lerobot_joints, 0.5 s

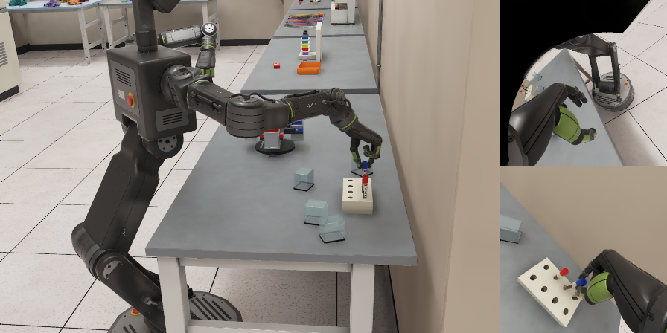R joints 104 95 -109 105 61 -57 45, 422 -540 979, -1 -1 -100, 89 -45 0, 4, tips 15 31 124, 16 57 126, 7 44 68, -10 40 60, -21 40 54. L joints 88 67 -81 86 125 -109 -105, 386 359 1045, 0 0 -100, 67 74 0, 55, tips 15 -12 124, 24 -81 125, 6 -82 126, -10 -40 66, -22 -39 59. Torso joints 452. Base. Camera -639 -1641 1606, 48 79 -38, 84 -54 -5
{"right_j1.pos": 104.0, "right_j2.pos": 95.4, "right_j3.pos": -109.4, "right_j4.pos": 105.3, "right_j5.pos": 61.3, "right_j6.pos": -57.2, "right_j7.pos": 45.5, "right_grip.pos": 4, "right_thumb_x.pos": 14.6, "right_thumb_y.pos": 31.3, "right_thumb_z.pos": 124.2, "right_index_x.pos": 16.1, "right_index_y.pos": 57.1, "right_index_z.pos": 125.6, "right_middle_x.pos": 6.7, "right_middle_y.pos": 43.7, "right_middle_z.pos": 67.7, "right_ring_x.pos": -9.5, "right_ring_y.pos": 40.1, "right_ring_z.pos": 59.7, "right_little_x.pos": -20.8, "right_little_y.pos": 39.5, "right_little_z.pos": 54.0, "left_j1.pos": 87.8, "left_j2.pos": 66.7, "left_j3.pos": -81.4, "left_j4.pos": 85.7, "left_j5.pos": 124.6, "left_j6.pos": -108.9, "left_j7.pos": -105.1, "left_grip.pos": 57, "left_thumb_x.pos": 15.2, "left_thumb_y.pos": -11.7, "left_thumb_z.pos": 124.4, "left_index_x.pos": 23.9, "left_index_y.pos": -81.4, "left_index_z.pos": 125.4, "left_middle_x.pos": 5.9, "left_middle_y.pos": -81.8, "left_middle_z.pos": 125.7, "left_ring_x.pos": -10.0, "left_ring_y.pos": -40.1, "left_ring_z.pos": 66.0, "left_little_x.pos": -21.7, "left_little_y.pos": -39.3, "left_little_z.pos": 59.3, "t1.pos": 452.0, "forward.pos": 0.0, "left.pos": 0.0, "turn_left.pos": 0.0}

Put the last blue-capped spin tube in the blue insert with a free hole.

{"right_j1.pos": 110.9, "right_j2.pos": 91.1, "right_j3.pos": -93.6, "right_j4.pos": 109.6, "right_j5.pos": 69.3, "right_j6.pos": -80.3, "right_j7.pos": 44.0, "right_grip.pos": 0, "right_thumb_x.pos": 16.2, "right_thumb_y.pos": 43.9, "right_thumb_z.pos": 120.5, "right_index_x.pos": 18.1, "right_index_y.pos": 44.8, "right_index_z.pos": 120.7, "right_middle_x.pos": 6.7, "right_middle_y.pos": 43.7, "right_middle_z.pos": 64.2, "right_ring_x.pos": -9.5, "right_ring_y.pos": 41.1, "right_ring_z.pos": 57.2, "right_little_x.pos": -21.0, "right_little_y.pos": 40.9, "right_little_z.pos": 51.3, "left_j1.pos": 87.8, "left_j2.pos": 66.7, "left_j3.pos": -81.4, "left_j4.pos": 85.6, "left_j5.pos": 124.5, "left_j6.pos": -108.9, "left_j7.pos": -105.2, "left_grip.pos": 57, "left_thumb_x.pos": 14.5, "left_thumb_y.pos": -11.0, "left_thumb_z.pos": 124.4, "left_index_x.pos": 23.9, "left_index_y.pos": -82.0, "left_index_z.pos": 125.4, "left_middle_x.pos": 5.9, "left_middle_y.pos": -82.3, "left_middle_z.pos": 125.8, "left_ring_x.pos": -10.1, "left_ring_y.pos": -40.1, "left_ring_z.pos": 65.9, "left_little_x.pos": -21.5, "left_little_y.pos": -39.6, "left_little_z.pos": 59.0, "t1.pos": 452.0, "forward.pos": 0.0, "left.pos": 0.0, "turn_left.pos": 0.0}
